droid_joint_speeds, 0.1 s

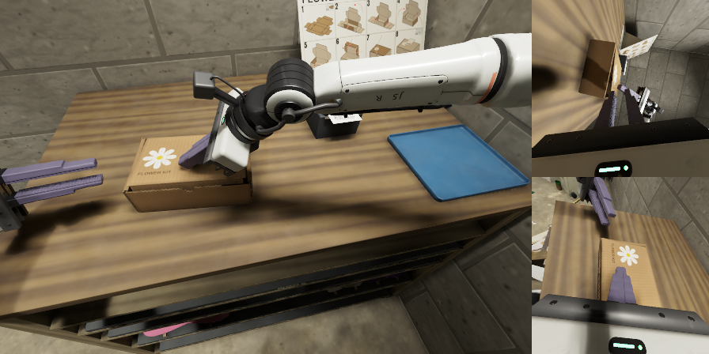R joints 97 21 -103 102 -96 33 0, 479 130 925, 24 69 -68, 97 -15 19, 0. L joints -11 78 -4 96 164 -59 7, 445 289 940, 38 -91 -15, 33 -2 94, 22. Torso joints 299. Base. Head -3 50. Camera 147 -4 1263, 64 -3 -77, -5 -100 0

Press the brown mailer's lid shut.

[-0.05, 0.00, -0.04, 0.01, -0.11, -0.04, 0.06, 1.00, -0.01, 0.00, 0.01, 0.00, 0.00, 0.00, 0.00, 0.83, 0.000, 0.000, 0.000, 0.00, 0.00, 0.00]
